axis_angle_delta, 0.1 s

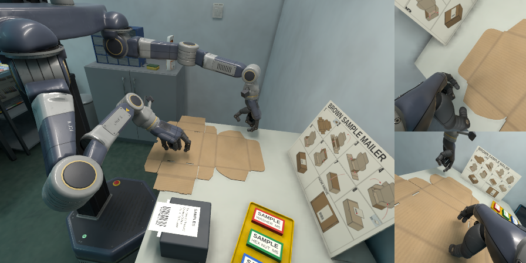R 395 -63 838, 15 14 -98, 99 0 15, 62, tips 15 8 124, 24 85 126, 6 85 125, -10 40 66, -21 39 59. L 664 139 851, -41 13 -90, -86 28 43, 31, tips 16 -18 107, 15 -83 118, 6 -44 74, -10 -40 66, -21 -39 60. Base. Camera 523 -642 1319, -7 82 -56, 99 12 6

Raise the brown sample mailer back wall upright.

right position: -0.1 0.5 -0.9; rotation: -0.38 0.89 0.25 0.1; gripper: 6.3; thumb: 0.0 0.0 0.0; index: 0.0 0.0 0.0; middle: 0.0 0.0 0.0; ring: 0.0 0.0 0.0; little: 0.1 0.0 0.0
left position: 0.5 -0.2 -0.2; rotation: 0.85 0.41 0.33 0.4; gripper: 2.5; thumb: 0.0 -0.4 -0.1; index: 0.1 0.9 -0.7; middle: 0.0 0.0 0.0; ring: 0.0 0.0 0.0; little: 0.0 0.0 0.0
base: 0.0 0.0 0.0
